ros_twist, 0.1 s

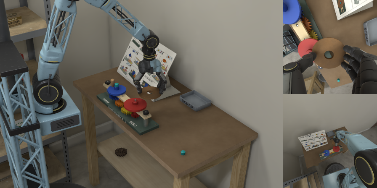R 568 -81 176, 3 -1 -100, 95 -31 3, 87, tips 0 -55 176, 30 50 178, 0 55 178, -30 50 178. Base. Camera -333 -1745 1321, 39 76 -53, 89 -46 0

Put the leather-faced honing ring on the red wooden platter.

twist: {linear: {x: -0.192, y: 0.020, z: 0.039}, angular: {x: 0.00, y: -0.01, z: 0.64}}
gripper: {position: 0.072}
thumb: {thumb_x: 0.000, thumb_y: 0.000, thumb_z: 0.000}
index: {index_x: 0.000, index_y: 0.000, index_z: 0.000}
middle: {middle_x: 0.000, middle_y: 0.000, middle_z: 0.000}
ring: {ring_x: 0.000, ring_y: 0.000, ring_z: 0.000}
cmd_vel: {linear: {x: 0.000, y: 0.000}, angular: {z: 0.00}}
